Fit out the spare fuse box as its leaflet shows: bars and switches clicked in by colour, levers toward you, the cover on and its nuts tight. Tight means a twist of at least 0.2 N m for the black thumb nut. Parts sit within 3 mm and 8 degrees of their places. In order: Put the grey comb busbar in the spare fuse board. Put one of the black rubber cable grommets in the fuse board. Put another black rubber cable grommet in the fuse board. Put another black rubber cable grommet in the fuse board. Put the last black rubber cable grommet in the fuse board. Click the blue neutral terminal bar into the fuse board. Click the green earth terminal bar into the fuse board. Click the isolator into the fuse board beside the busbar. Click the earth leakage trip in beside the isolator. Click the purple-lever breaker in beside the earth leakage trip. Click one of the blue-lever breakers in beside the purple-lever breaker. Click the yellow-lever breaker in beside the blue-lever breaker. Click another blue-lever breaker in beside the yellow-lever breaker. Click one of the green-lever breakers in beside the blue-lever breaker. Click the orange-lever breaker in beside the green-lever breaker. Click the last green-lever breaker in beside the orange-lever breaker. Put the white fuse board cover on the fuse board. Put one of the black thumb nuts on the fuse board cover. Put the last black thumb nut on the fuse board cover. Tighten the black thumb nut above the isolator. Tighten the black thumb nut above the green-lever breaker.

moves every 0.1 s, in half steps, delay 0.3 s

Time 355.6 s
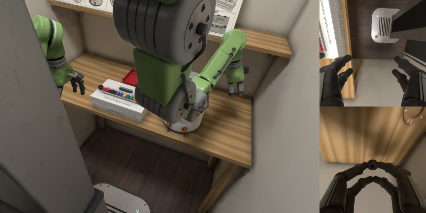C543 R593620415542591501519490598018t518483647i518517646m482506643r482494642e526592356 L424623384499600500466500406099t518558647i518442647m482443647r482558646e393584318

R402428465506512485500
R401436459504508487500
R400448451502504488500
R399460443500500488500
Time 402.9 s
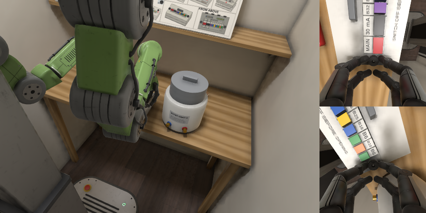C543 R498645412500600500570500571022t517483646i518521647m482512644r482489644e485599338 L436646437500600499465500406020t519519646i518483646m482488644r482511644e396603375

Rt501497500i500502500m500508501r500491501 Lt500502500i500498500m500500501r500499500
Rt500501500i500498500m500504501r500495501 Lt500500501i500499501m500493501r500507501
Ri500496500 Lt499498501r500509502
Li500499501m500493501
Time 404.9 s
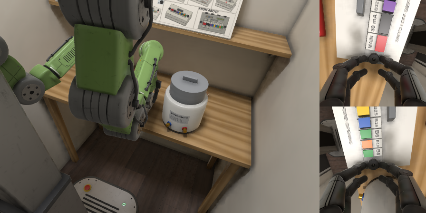C543 R500645413500600500528500596026t518479646i518522647m482521646r482479646e485598339 L435645437500600500486500401026t518522647i518479646m482479646r482521646e396603374

R500498502500480500500 Lt501498500
hold
hold
Rt500502500i500497500m500498500r500502500 Lt500499500i500502500m500502500r500497500
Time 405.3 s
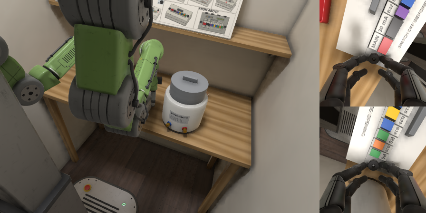C543 R500645415500600500492500600026t518479646i518522647m482521646r482479646e485597341 L435645436500600500504500400026t518522647i518479646m482479646r482521646e395604373

Rt500504500i500495500m500496500r500504500 Li500504500m500504500r500495500
Ri500495500r500504500 Lt499500500m500504500
Rt500504500i500500499m500496500r500504500 Li500504500m500504500r500495500
Rt500499500i500501499m500496500r500504500 Li500504500m500504500r500495500
Rr500504500 Li500499500m500504500r500495500
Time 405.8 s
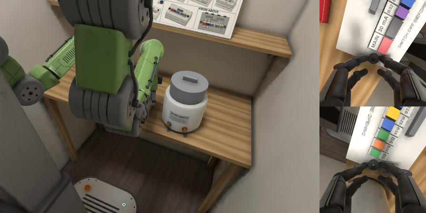C543 R500645415500600500492500600021t518482646i518520647m482519646r482482646e485597341 L435645436500600500504500400023t519521647i518482646m482482646r482518647e395604373

Rm500496500r500504500 Lm500504500r500495500
Rm500496500r500504500 Lm500505500r500495500
Rm500496500r500504500 Lr500495500
Rm500496500r500504500 Lm500505500r500495500
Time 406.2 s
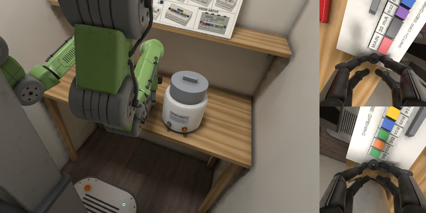C543 R500645415500600500492500600024t518482646i518521646m482515646r482486646e485597341 L435645436500600500504500400024t518522647i518482647m482487646r482512647e395604373

Rm500496500r500504500 Lm500505500r500495500
Rm500496500r500505500 Lm500505500r500496500
Rm500496500r500505500 Lt500494498i500507498m500506497r500493497
Rm500496500r500504500 Lt500483493i500523490m500521488r500478487
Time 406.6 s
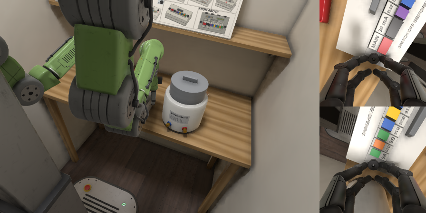C543 R500645415500600500492500600024t518482646i518521646m482510646r482491646e485597341 L435645436500600500504500400024t518522647i518481646m482492647r482507647e395604373

Rm500499500r500501500 Lt500481492i500525489m500524486r500476485
Rt500512496i500483494m500484492r500517491 Lm500522487
Rt500523489i500467484m500469480r500531479 Lt500480491i500527486m500526484r500474483
Rt500529484i500458475m500461470r500540469 Lt500477490i500531484m500529481r500470480
Rr500538470 Lt500474488i500534481m500533478r500467477
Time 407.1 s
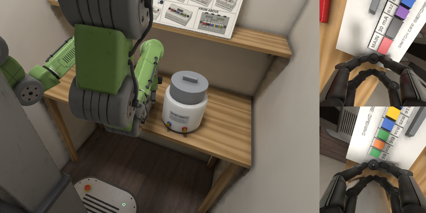C543 R500645415500600500492500600023t518482646i518521646m482508647r482494647e485597341 L435645436500600500504500400019t518519646i518484646m482494646r482504646e395604373

Lt500471486i500537477m500536474r500464473
Lt500470484i500539475m500537472r500463471
L500498500
Rr500538471
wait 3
R499498496500516500500 L500498502500516500500
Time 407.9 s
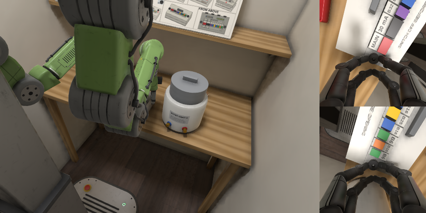C543 R500646415500600500492500600017t518485645i518518645m482505645r482496645e485597341 L435645436500600500504500400018t519518646i518485645m482495645r482504645e395604373

R499498492500532500500 L501498504500532500500
R499498492500538500500 L501498506500540500500
R499498492500538500500 L499498506502540500500
R499498492500540500500 L497498506502540500500
R499498492500538500500 L497498506500536500500i501537476
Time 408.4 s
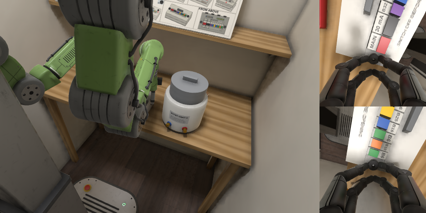C543 R500646414500600500509500600017t517485645i518518645m482505645r482496645e485597340 L435645437500600499487499401017t519518646i518485645m482495645r482504645e396603374

R499498494500526500500 L495498505500524500500
Lt498471485i501537477
Li501537477
Li502537477
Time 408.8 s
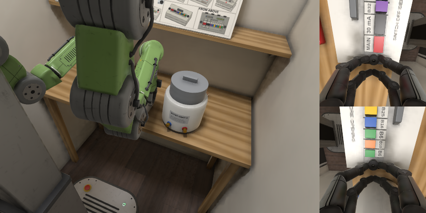C543 R499646413500600500532500595017t517485645i518518645m482505645r482496645e485598339 L436645438500600499464499407016t520518646i518486645m482495645r482504645e396603375

R499498496500504498500 Li502537477
R499498494500520498500 Li502537477
R499498492500534500500 Li502537477
R499498494500528500500 Li502537477
Ri499459476 Li502537477
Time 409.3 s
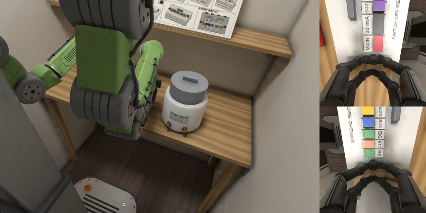C543 R499646413500600500534500594017t517485645i518519645m482505645r482496645e485598339 L436645438500600499463500407016t520518646i518486645m482495645r482504645e396603375

Ri498459476 Li503537477
Ri498459476 Li503537477
R498498498500500500500i498459476 L498500498500500500500i503537477
Ri498459476 Li503537477
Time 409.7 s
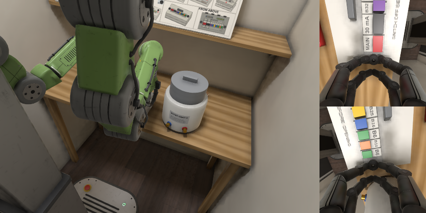C543 R499646413500600500547500588017t516485645i518518645m482505645r482496645e485598339 L436645438500600500463500407017t520518646i518486645m482495645r482504645e396603375

Rt503527486i498459476 Li503537477
Ri498459476 Lt498472485i503537477
R498498498500500500500i498459476 L498498498500500500500i504537477
Rt502527485i497459476 Li504537477
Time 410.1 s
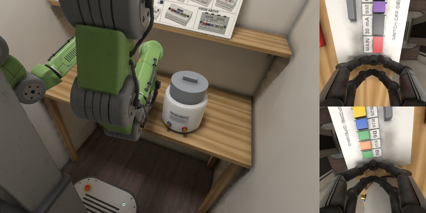C543 R499646413500600500546500589017t516485645i518518645m482505645r482496645e485598339 L436645437500600499464500407015t520517646i518486645m482495645r482504645e396603375

Rr500537471 Lm500536472
Rm500464472 Lm500535472r500464471
R498498498500500500500r500536471 L498498498500500500500r500465471
Rm500465472r500535471 Lm500534473
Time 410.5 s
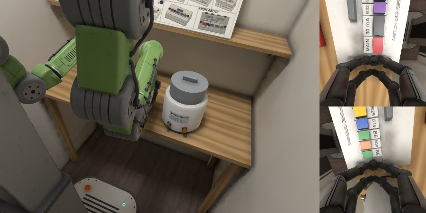C543 R499646413500600500545500589017t517485645i518518645m482505645r482496645e485598339 L436645437500600499464499407015t519517645i518486645m482495645r482504645e396603375

Rm500466472 Lm500533473r500467472
Rr500534471 Lm500532473
Rm500467473r500533472 Lr500468473
Rt501516493i500475489m500482488r500517487 Lt499484493i500522490m500516489r500483488
Rt500502500i500497500m500504500r500496500 Lt500498499i500502499m500496500r500504500
Rt500499500i500501500m500508501r500493501 Lt500501500i500499500m500493501r500507501
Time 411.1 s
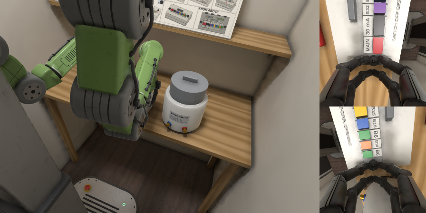C543 R499646413500600500544500590017t517485645i518518645m482505644r482496644e485598339 L437645437500600499465499406015t519517645i518486645m482495643r482504643e396603375

Rt500499500i500501500m500508502r500492502 L498500498t500501500i500499500m500492502r500508502
Rt500498499i500501499m500506501 Lt500501500i500499500
Rt500498500i500501500r500497501 Lt500502500i500499500m500497501
Rt501496499i500503499 Li500498499r500501500
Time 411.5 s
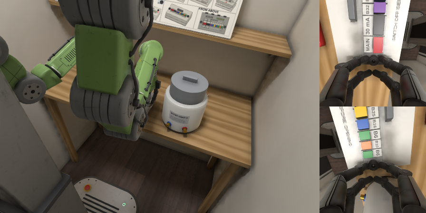C543 R499645413500600500545500589022t517483646i518521646m482511644r482491644e485598339 L436645437500600499464500407020t519520646i518483645m482489643r482509644e396603375

Rt500498500 Lt500502499m500501500r500499500
Rt501500500i500502500r500499500 Li500499500m500500501r500500501
Ri500500501m500507502r500493501 Lt499500500i500499501m500493501r500507501
Rt501500501i500498501r500491501 Lt499499501i500498502m500492502r500509502
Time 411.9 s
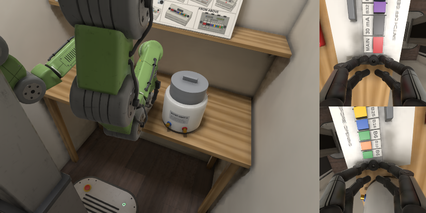C543 R499646413500600500545500589027t517480645i518523645m482514645r482488645e485598339 L436645437500600499464499407024t519522646i518482645m482486644r482512644e396603375

Ri500497500r500492501 Lt499498501r500508501
Rt500499501i500497500 Lr500505501
Li500499500
Rt500499500
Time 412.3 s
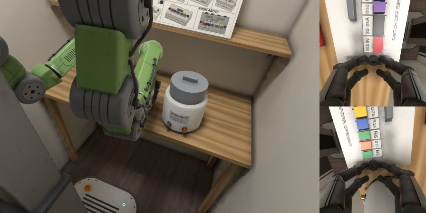C543 R499646413500600500545500589026t518480646i518523646m482520646r482480646e485598339 L436645437500600499464499407026t518522646i518480646m482480646r482519646e396603375

Re501512504 L494498501502496500500e500514502
Rr500501500 L480498503502486500500r500499500
L468498504500476500500
L464496501500466500500
Ri500499500 L469498496500474500500
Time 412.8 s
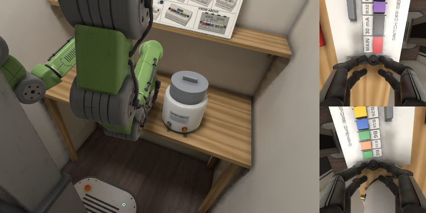C543 R499646413500600500545500589026t518479646i518522646m482521646r482479646e485600339 L436646438500600500466500406026t518521646i518479646m482479646r482521646e396605375

L475498497500496502500
L484498500500510502500r500501500
Ri500498500 L492500501500510500500
hold
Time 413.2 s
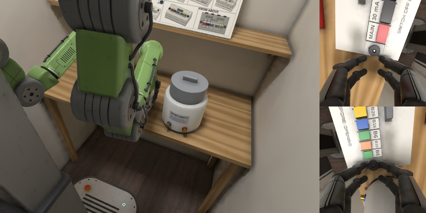C543 R499646413500600500545500589026t518479646i518522647m482521646r482479646e485600339 L429645438501600500484500401026t518521646i518479646m482479646r482520646e394605373

hold
hold
L501498478500468500500t500496500i500504500m500504500r500495500
L504498457500442500500
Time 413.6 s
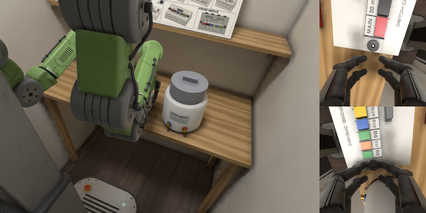C543 R499646413500600500545500589026t518479646i518521647m482521646r482479646e485600339 L428645438500600500478500402026t518521646i518479646m482479646r482521646e394605373

L508498456500446500500t500496500i500504500m500505500
L512498470500468500500t500496500i500504500m500505500r500496500
L510500484500486500500t500492497i500512496m500512496r500488496
Lt500499500i500501500m500501500r500498500
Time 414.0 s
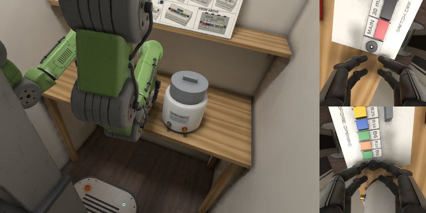C543 R499646413500600500545500589026t518479646i518521647m482521646r482479646e485600339 L428645433500600500503500400019t518518646i518482646m482482646r482518647e392606368

Ri500498499 Lt500493498i500510496m500510496r500490496
Lt500486494i500520490m500520490r500480490
Lt500499500i500502500m500503500r500498500
Lt500507503i500491504m500492504r500508504
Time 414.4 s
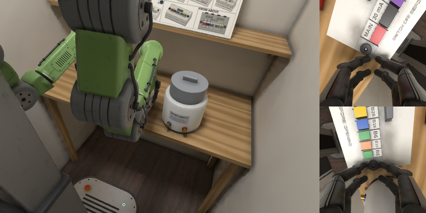C543 R499646413500600500545500589026t518479646i518521647m482521646r482479646e485600339 L430645431500600500513500401008t518513645i518488645m482489645r482511645e392606368

hold
L511498507500494500500
L521498517
L516500526500528500500
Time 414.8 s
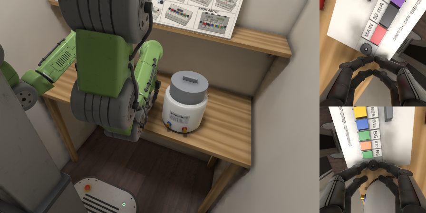C543 R499645413500600500545500589026t518479646i518521647m482521646r482479646e485600339 L430645431500600500513500401006t518512646i518490645m482490645r482510646e392606368

L511498533500568498500i500495502r500501500
Ri500497499 L513496537502588498500i500491504
L519496536502594500500i500487505
L527494533502594500500i500483506
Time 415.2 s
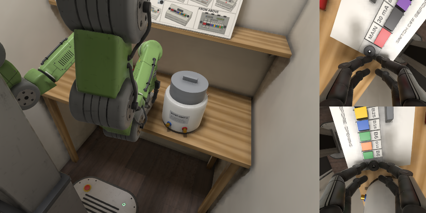C543 R498645413500600500545500589027t518479646i518522647m482521646r482479646e485600339 L430645434500600499502499400004t518514647i518494643m482486647r482514647e394605372

Ri500496500 L532494528500594500500i500478507
L535498519500592500500i500475508
L538500513500586498500i500471509
L525500517500552500500
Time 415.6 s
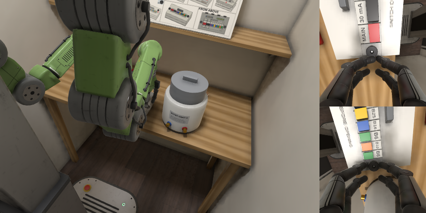C543 R498645413500600500545500589026t518479646i518521646m482521646r482479646e485600339 L432645441500600500441500419000t518514647i518499641m482486647r482514647e397604378

L507498521500508500500t501496499i500503499
L477498511502454500500t501494498i500510498
Ri500498499 L450500489502412500500i500512498
L446498459502390500500t500499500i500507498
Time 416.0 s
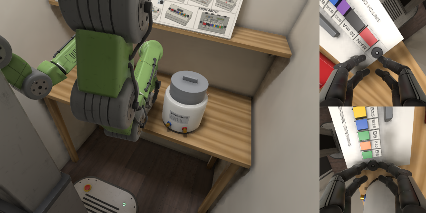C543 R499645413500600500545500589025t518479646i518520647m482521646r482479646e485600339 L438645445500600499411499455029t518518648i518473649m482486647r482514647e400603382

L459498439500384500500t500501501
L488498431500386500500
Ri500498499 L511500436500392500500t500501500
L524500466500426500500
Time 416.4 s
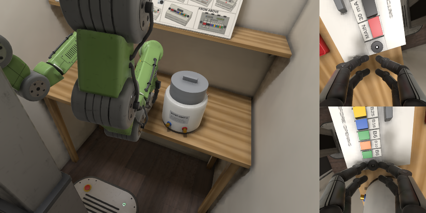C543 R499646413500600500545500589025t518479646i518520647m482521646r482479646e485600339 L430645441500600500453500412012t519513646i518485647m482486647r482514647e395605374

L524500501
L513500522498524500500
L509498533498566498500
L513496537500588498500i500494503
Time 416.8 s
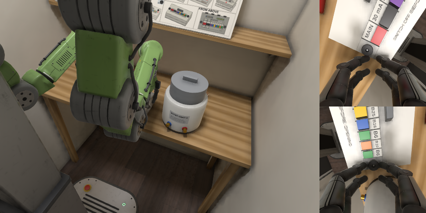C543 R499645413500600500545500589026t518479646i518521647m482521646r482479646e485600339 L431645432500600501515501401012t519514647i518487646m482486647r482514647e393606369

L519496534502594500500i500492503
L520498527500596500500
L521498523500594500500i500497501
Ri500498500 L523498519500592500500t500497499i500501500
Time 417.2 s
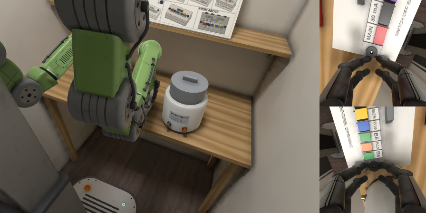C543 R498645413500600500545500589026t518479646i518521646m482521646r482479646e485600339 L431645438500600500471500404010t519515647i518488646m482486647r482514647e396605375

L525498519502586500500t500494499
L520498526502552498500t500492498i500502499
L506496531502508498500t500490497
L482498519500454500500t500491497
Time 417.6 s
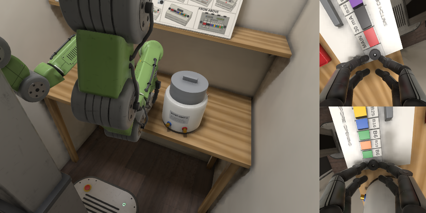C543 R499645413500600500545500589026t518479646i518521647m482521646r482479646e485600339 L436645442499600499419499442020t519520648i518484647m482486647r482514647e399603380

L461498497500416500500
L452498474502400500500t500502501
L458498459502402500500
L475500451500398500500t500503501
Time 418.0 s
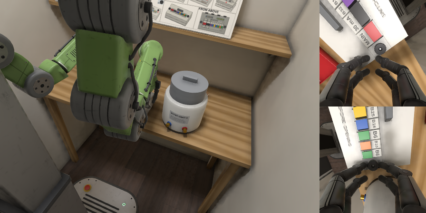C543 R499646413500600500545500589025t518479646i518520646m482521646r482479646e485600339 L436645447500600499423499437009t518511646i518486647m482486647r482514647e399603381

L493500450500400500500
L509502466500434500500
L518500487498474500500
L518500499
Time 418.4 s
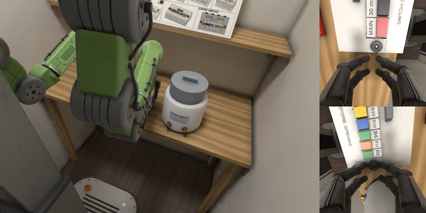C543 R499645413500600500545500589026t518479646i518521647m482521646r482479646e485600339 L428645439500600500484500401012t518514647i518486647m482486647r482514647e394605372

L512500500
hold
L504498499
hold
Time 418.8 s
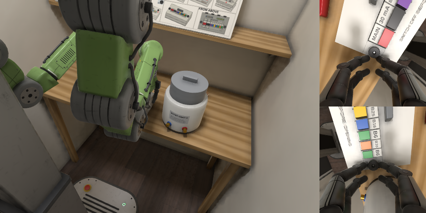C543 R499645413500600500545500589026t518479646i518521647m482521646r482479646e485600339 L431645436500600500504500400013t518515647i518486647m482486647r482514647e395605373

Lt501498499
Lt501500499i500497500m500497500r500503500
Ri500498499 L504498499t501505499i500492500m500493500r500507500
L506498499t501506499i500493500
L510498499t501505499i500496500
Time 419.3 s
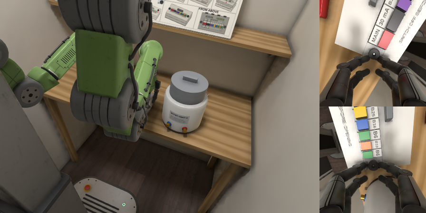C543 R499645413500600500545500589026t518479646i518521647m482521646r482479646e485600339 L432645436500600499504499400015t518516647i518485647m482486647r482515647e395605373

L510500499
L510500499t500500501
L508498497
L504498497
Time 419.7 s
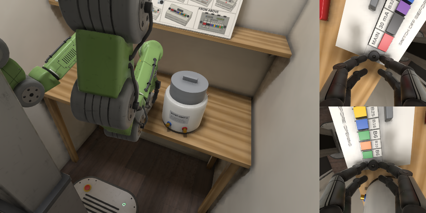C543 R499646413500600500545500589026t518479646i518521646m482521646r482479646e485600339 L434645436500600500504500400027t519522646i518479647m482479647r482521647e395605374

Lt499499500
hold
hold
Lt500494500i500505500m500506500r500494500
Lt500499500
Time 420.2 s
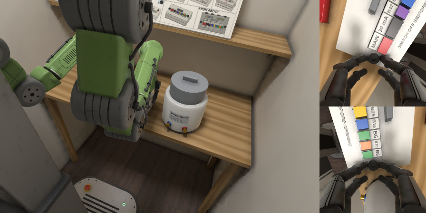C543 R499646413500600500545500589026t518479646i518521646m482521646r482479646e485600339 L435645436500600500504500400026t518522647i518479647m482479647r482521647e396605374

Li500505500r500494500
Li500501500m500506500r500494500
Lm500506500r500494500
Lm500506500r500494500
Lm500506500r500494500
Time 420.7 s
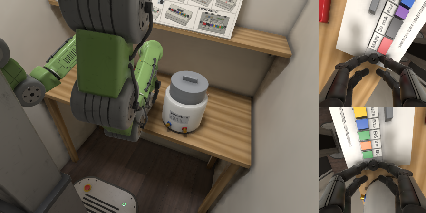C543 R499646413500600500545500589026t518479646i518521646m482521646r482479646e485600339 L435645436500600500504500400023t518521647i518482647m482485647r482515647e396605374

Lm500506500r500494500
Lt500497499i500503499m500502499r500498499
Lt500486495i500519492m500516491r500484491
Lt500475489i500534482m500530479r500470479
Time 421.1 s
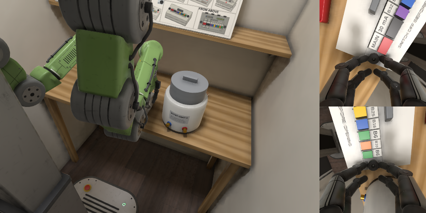C543 R499646413500600500545500589026t518479646i518521646m482521646r482479646e485600339 L435645436500600500504500400023t518521647i518482647m482492647r482508647e396605374

Lt500468483i500542473m500538470r500462470
Lm500537472r500463472
hold
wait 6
Ri500497500 L500498502502516500500
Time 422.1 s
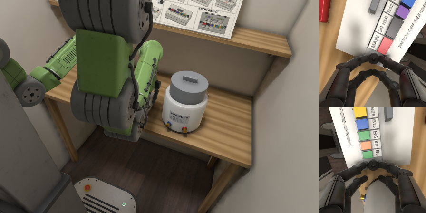C543 R499646413500600500545500589026t518479646i518521646m482521646r482479646e485600339 L435646436500600500504500400017t519518646i518485646m482496644r482505645e396605374

L501498504502532500500
L501498506500540500500
L499498506500540500500
L497498506500540500500
L497498505500538500500
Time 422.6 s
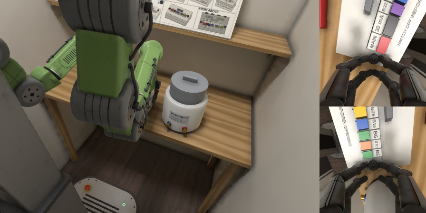C543 R499645413500600500545500589026t518479646i518521647m482521646r482479646e485600339 L435646437500600500487500401017t519518646i518485646m482496644r482505645e396605374

Ri500498499 L495498505500524500500
hold
hold
L498500498500500500500
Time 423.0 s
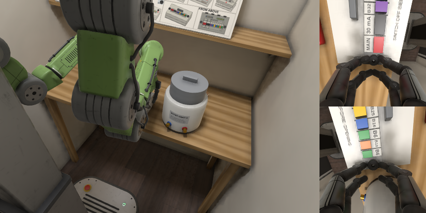C543 R499646413500600500545500589025t518479646i518521647m482521646r482479646e485600339 L436646438500600499464499407016t520518646i518486645m482496644r482505645e397605375

Li501539475
Li501539475
Lt498471485i501539475
L498498498500500500500i502539475
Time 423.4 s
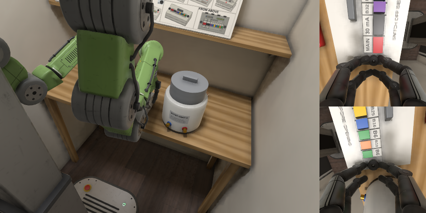C543 R499646413500600500545500589026t518479646i518521647m482521646r482479646e485600339 L436646437500600499464499407015t520517646i518486645m482496644r482505645e397605375

Li502539475
Lm500536473r500464473
Lm500535473r500465473
Lt499472486i500538477m500533475r500467475
Lt500486494i500520491m500516490r500484490
Lt500501500i500501500m500497500r500503500
Ri500498499 Li500499500m500495500r500505500
L498500498t500501500i500499500m500494501r500505501
Lt500501499i500499499m500495500r500505500
